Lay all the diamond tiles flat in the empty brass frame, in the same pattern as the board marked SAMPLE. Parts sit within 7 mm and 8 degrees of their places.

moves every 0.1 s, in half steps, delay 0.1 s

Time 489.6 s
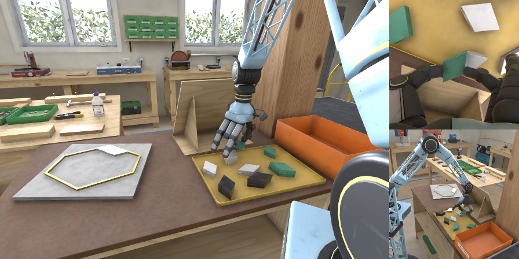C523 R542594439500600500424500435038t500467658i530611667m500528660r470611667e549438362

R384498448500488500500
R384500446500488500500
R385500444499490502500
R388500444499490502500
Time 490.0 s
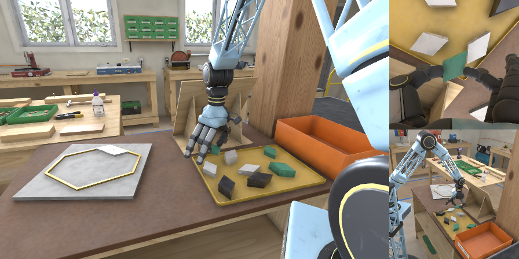C523 R513594427500600500430501428038t500467658i530611668m500528660r470611667e537436357

R387500445499488502500
R383500450499488502500e438500480
R380500458500488500500e436506483
R376498470500488500500e440514491
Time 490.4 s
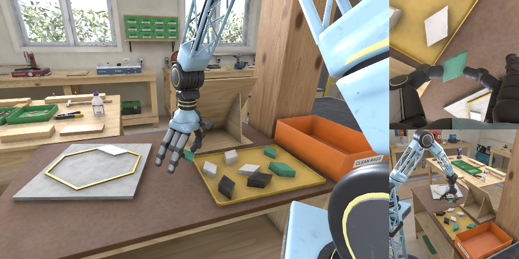C523 R488594416500600500437500423038t500467658i530611668m500528660r470611667e524435353

R377498490499488502500
R377500507499490502500
R382506531500490500500
R388512550502488501500
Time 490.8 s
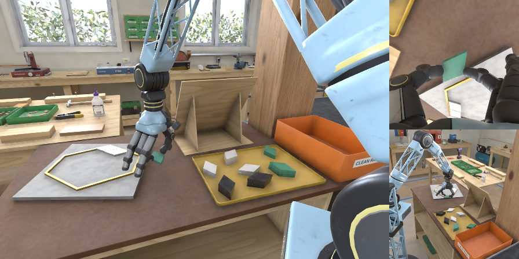C523 R461594413500600500443500418038t500467658i530611668m500528660r470611667e511440353

R407518561500488503500
R426520562500492503500
R448518551502494501500
R466514537502496501500
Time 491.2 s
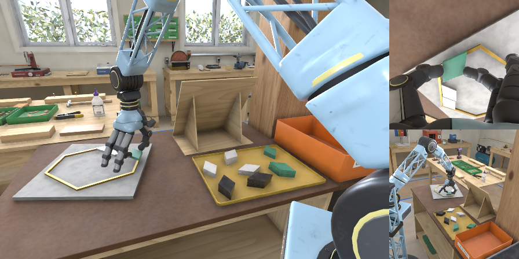C523 R440598425500600499450499413038t500467658i530611668m500528660r470611667e500453362

R484508518
hold
R500498500
hold
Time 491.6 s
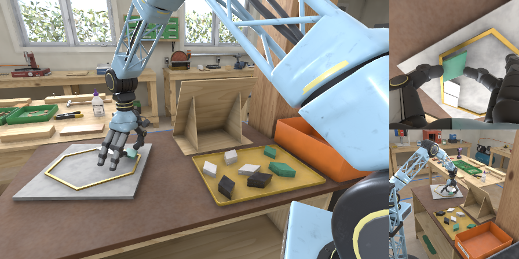C523 R435600430500600499452499413038t500467658i530611668m500528660r470611667e497458366

hold
hold
R503498500
hold
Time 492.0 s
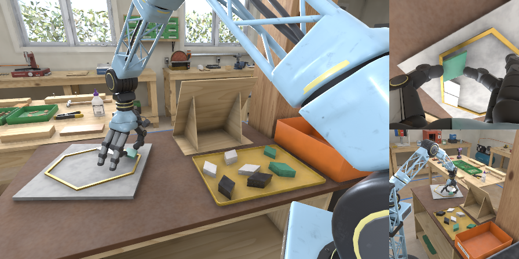C523 R435600430500600500452500413038t500467658i530611668m500528660r470611667e498458366

hold
hold
R500506500500498500500
R498512499
R498514499
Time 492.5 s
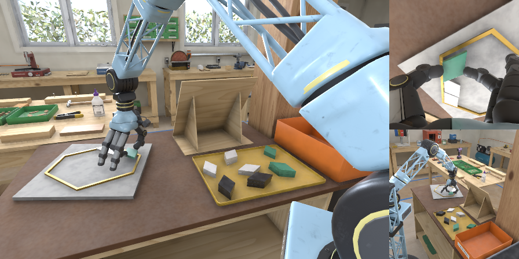C523 R435600430500600500452500412038t500467658i530611668m500528660r470611667e498458366

R500512497
R501512498
R502512501
R502510504
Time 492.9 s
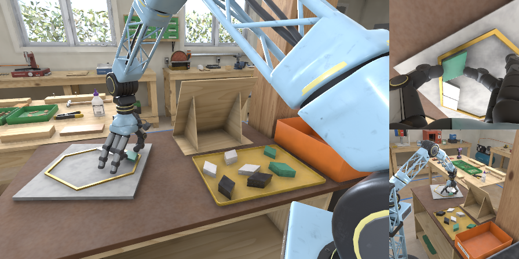C523 R435603430500600500452500412038t500467658i530611668m500528660r470611667e497459367

R501506506
hold
hold
hold
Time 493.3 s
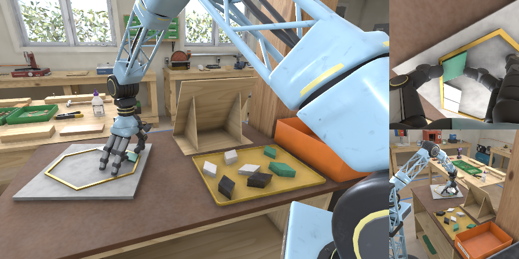C523 R435605431500600500452500412038t500467658i530611668m500528660r470611667e497461368

Rt500501500m500498499
R500500500t500499500m500499500
Rm500501500
hold
R500494500t500498500i500502499m500503500r500502499
R500486500t500497500i500507495m500505500r500508495
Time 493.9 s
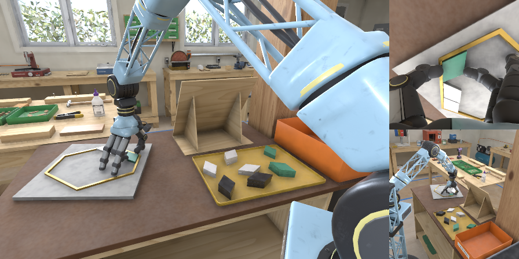C523 R435605431500600500452500412039t500466658i530611668m500529660r470611667e497461368

R501478498t500498500i500510492m500504500r500510493
R504476498t500499500i500509492r500509493
R515474493500506500500i500507494r500505495
R529474484500514500500r500504496
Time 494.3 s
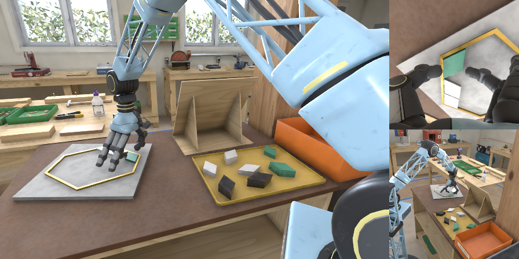C523 R436601431500600500452500412046t500464658i530620661m500533660r470620661e498458366

R550476472500526500500i500503498r500504496
R570484462498536499500
R590492454498544499500r500505496
R606498448498550499500r500505496
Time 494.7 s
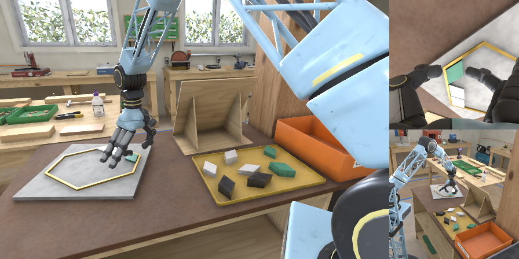C523 R446596425500600500437500422046t500464658i530625657m500533660r470621660e503449360

R613500449498552499500
R614500452498554499500r500501499e530454458
R613500456498554499500r500501499
R615500457498554499500
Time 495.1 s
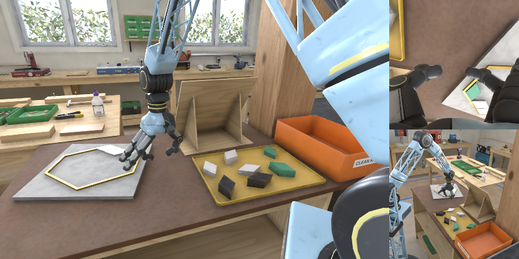C523 R467596415499600500414500448046t500464658i530625657m500533660r470624658e510438351

R617500461498554499500
R619498465498552499500
R619498468498552499500
R620500471498554499500
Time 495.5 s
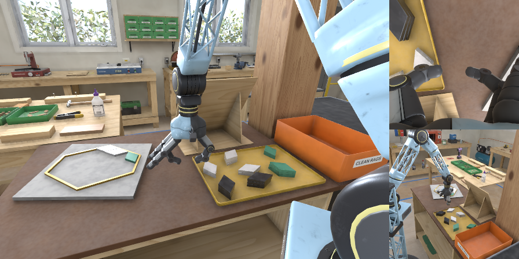C523 R495596405499600500400499492046t500464658i530625657m500533660r470623658e519431344

R619500475498554499500
R621500479500552497500
R624500481500552497500
R621500483498552499500
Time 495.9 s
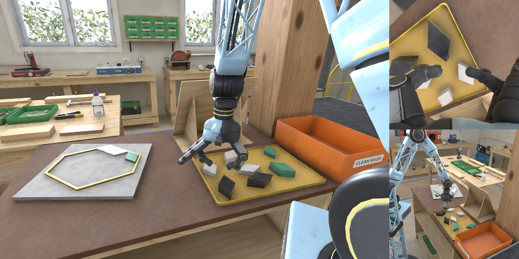C523 R521596399499600500406499533046t500464658i530625657m500533660r470623658e529427341

R610500488498548499500
R595500492498542499500
R571500494498532499500
R550500496500520497500
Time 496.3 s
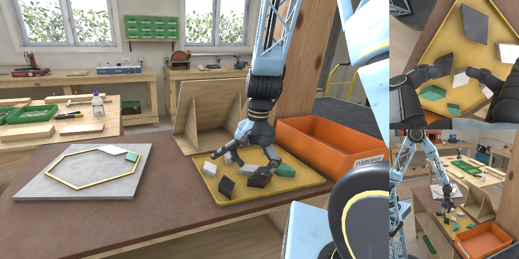C523 R545596396499600500424499565046t500464658i530625657m500533660r470623658e538425341

R526500499501510498500
hold
hold
hold
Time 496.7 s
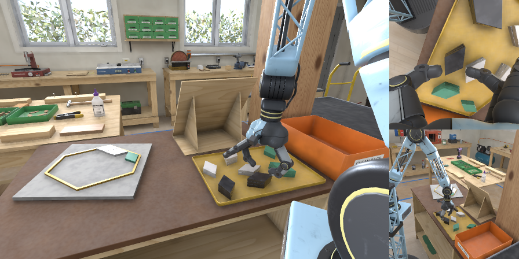C523 R552596395499600500431499572046t500464658i530625657m500533660r470623658e540425341

hold
R500512500
R500524500498498499500
R500528500e490516527
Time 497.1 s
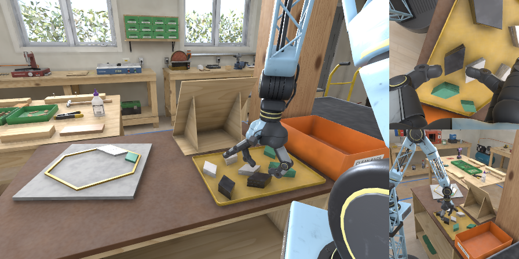C523 R552597395500600500431499572046t500464658i530625657m500533660r470623658e540426342

R500526500501498498500m500498500
R500518500t500504500m500495500
R500512500m500495500
Rt500503500m500495500
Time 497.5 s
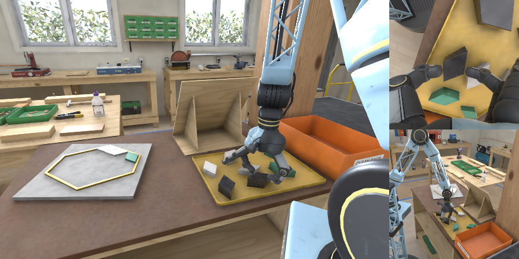C523 R552602395501600500430500571045t500464658i530625657m500533660r470623658e539429347

Rt500505500
Rt500502499m500498499r500501499
Ri500497503m500497498r500498502
Ri500495505r500496503
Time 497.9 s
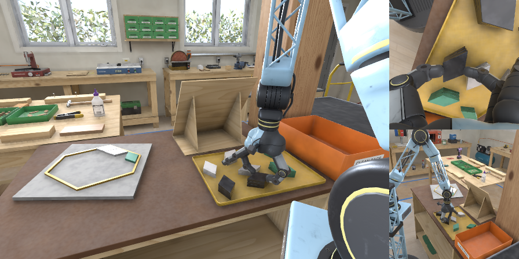C523 R552603395501600500430500571038t500467658i530625657m500529661r470623658e539429348

Ri500494505r500496504
R500498500t500502499i500495504m500497499
R500492500r500499500
R497486500
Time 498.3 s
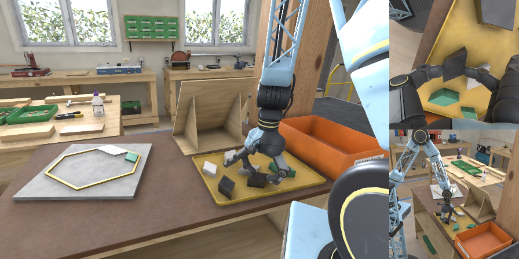C523 R552603395501600500430500571038t500467658i530616664m500529660r470618663e539429348

R486476502500496500500i500502498r500496503
R470468508500494500500r500494504
R443468513500490500500
R423472521500486500500
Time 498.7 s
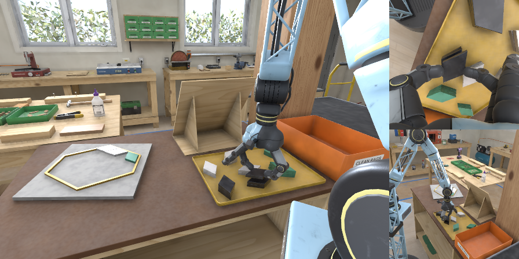C523 R549598396500600500428500569038t500467658i530612667m500529660r470614665e537426343

R404486524499484502500
R390496529499480502500
R383500529500478500500
R380500529500480500500
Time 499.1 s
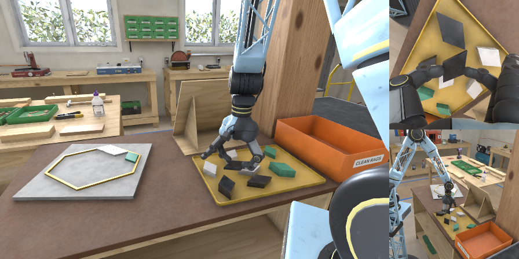C523 R529594402500600500420500560038t500467658i530611668m500529660r470610668e528427341

R383500529500480500500
R385500530500478503500
R383498529500478503500
R383498529502480501500
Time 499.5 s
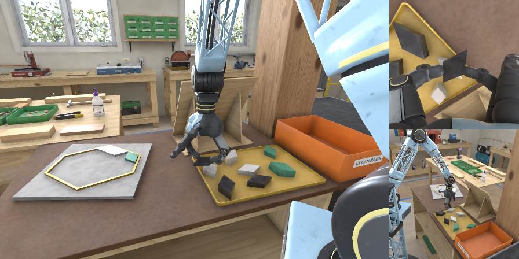C523 R503594408501600500411501546038t500467658i530611668m500529660r470610668e516431343

R383500529502480501500e444528509
R385500530502480501500
R385500530500478503500
R383500529500478503500
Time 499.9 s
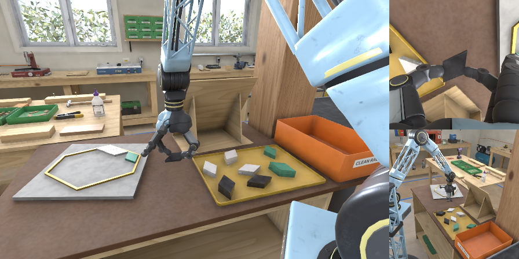C523 R478594415501600500405501532038t500467658i530611668m500529660r470610668e504437345

R385500530500480500500
R383500529500480500500
R383506529500478503500
R386510528500478503500
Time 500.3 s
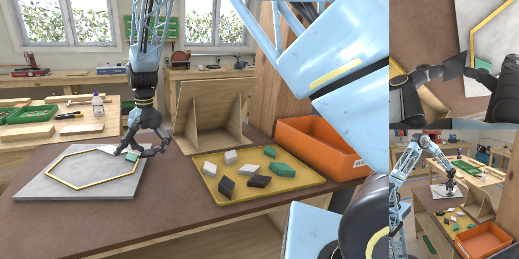C523 R452594422501600499401501516038t500467658i530611668m500529660r470610668e494446350

R397516527502482501500
R410520522502484501500
R434520516502488501500
R456516513502492504500
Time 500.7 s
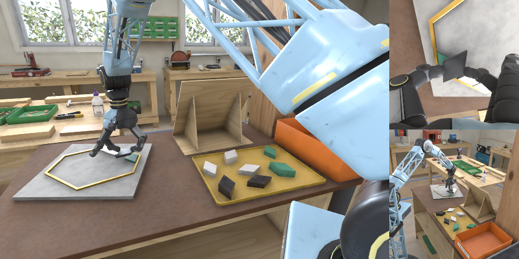C523 R429598428501600499400501501038t500467658i530611668m500529660r470610668e483458355

R478508506
hold
R500498500500500500500
R500500500500500500500
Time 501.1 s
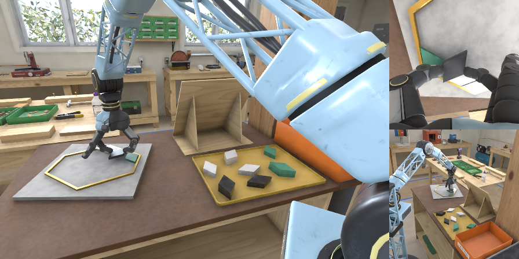C523 R423600430500600500400500498038t500467658i530611668m500529660r470610668e481462357

hold
R501506498
R501510498
R501512498
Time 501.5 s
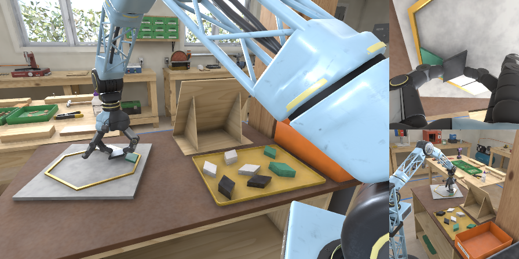C523 R423600430500600500400500498038t500467658i530611668m500529660r470610668e481462357

R500512500
R500510500
R502508501
R502504504
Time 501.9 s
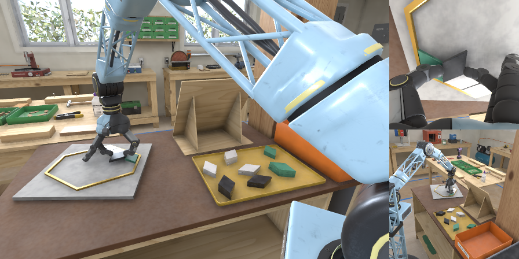C523 R423603430500600500400500498038t500467658i530611668m500529660r470610668e480464357

R503502507
hold
hold
hold
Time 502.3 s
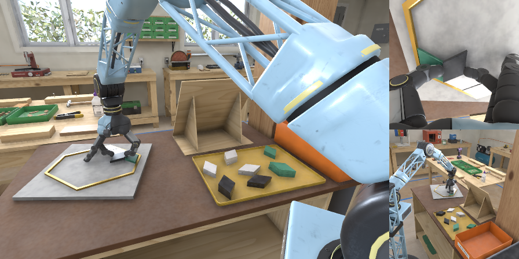C523 R424604431500600500400500498038t500467658i530611668m500529660r470610668e480464358

hold
R500500500i500504497m500498500
R500502500t500501500i500502499m500499500
Rt500499500i500501500m500501500e494502495
R500498500
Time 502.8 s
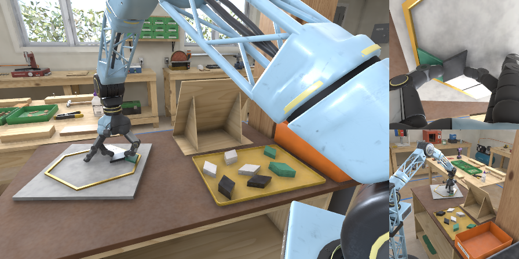C523 R424604431500600500400500498038t500467658i530612668m500529660r470610668e480465358

R501492498t500498500m500501500
R502488501t500497500i500505496m500504500r500506496
R500482500i500507494r500510493
R503476500i500506495r500511492
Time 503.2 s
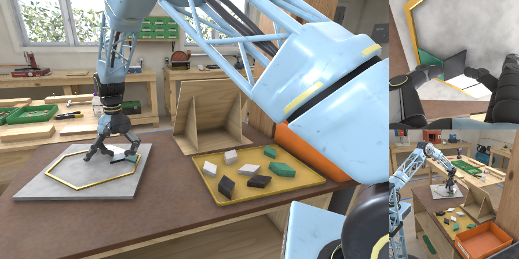C523 R424603431500600500400500498040t500466658i530611668m500530660r470611668e480464357

R516474495500498500500i500505496r500508494
R534476490i500512490r500505496
R557480482500496500500
R578486477500494500500r500501499
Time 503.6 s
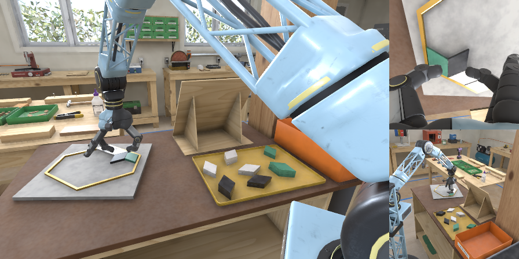C523 R427598430500600500400500497045t500464658i530615665m500533660r470623658e483459355

R600492471500494500500
R615498470498494499500
R624498469498494499500r500502498
R624498471498494499500
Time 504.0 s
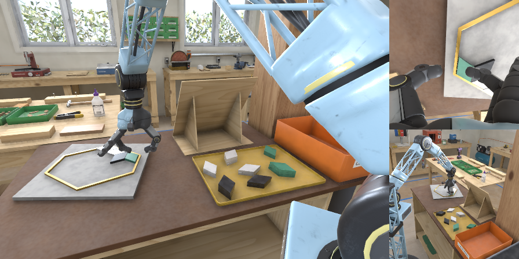C523 R448596424499600500400499492046t500464658i530624658m500533660r470623659e494448353

R625500474500494497500
R625500477500494497500
R624500479498494499500
R626498480498494499500
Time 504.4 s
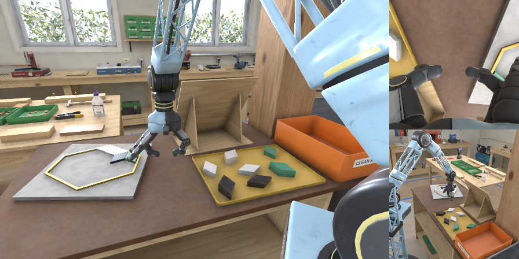C523 R475596417500600501401500487046t500464658i530624658m500533660r470623659e509438350

R626500483500494500500e560474492
R627500485500494500500
R627500488500494497500
R627500491500494497500
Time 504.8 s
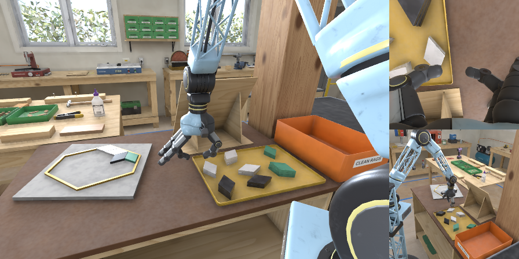C523 R503596413499600501402499482046t500464658i530624658m500533660r470623659e524432349

R626500490498494499500
R626498493498494499500
R628498496500494497500
R627500498501492498500
